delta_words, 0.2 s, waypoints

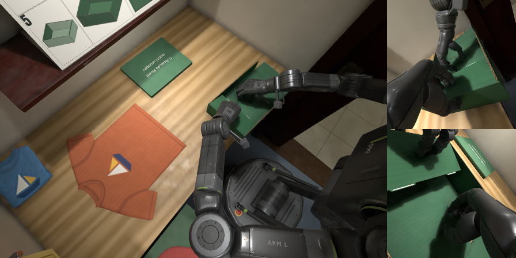R 290 841 466, -3 100 0, -95 -3 31, 27, tips 16 30 122, 20 71 125, 4 71 125, -12 73 122, -28 75 110. L 195 776 346, 11 97 20, -54 23 -81, 34, tips 16 -23 124, 21 -70 125, 4 -74 125, -13 -73 121, -28 -75 109. Base. Camera 857, 6 93 36, 100 -6 0

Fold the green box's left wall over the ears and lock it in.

R right 6 down 16 near 2 tipright 2 open 8t498492502i500500501m500501501r500500500l500501500 L right 2 away 4 tipaway 3 tipright 3 open 17t499510500i500491501m500494500r500494500l500493500 B500500500
